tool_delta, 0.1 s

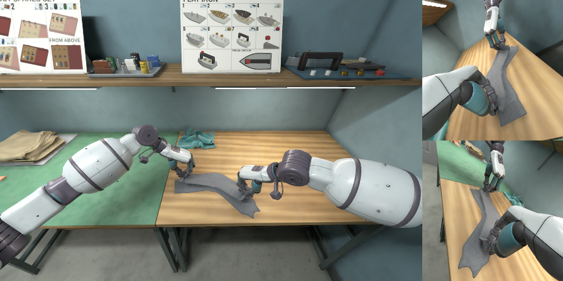R 147 563 394, -1 100 2, -71 -2 70, 0, tips 21 51 151, 30 68 154, 6 66 152. L -127 565 492, 3 100 1, -99 3 -17, 0, tips 22 -53 151, 30 -70 154, 6 -67 152. Base. Head 0 37. Camera 1402, 0 60 80, 100 0 0

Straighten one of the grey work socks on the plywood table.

R509491511500500501500t502518493i499487495m500496498 L512502510500500501501t501485494i500513495m500502499 B500500500
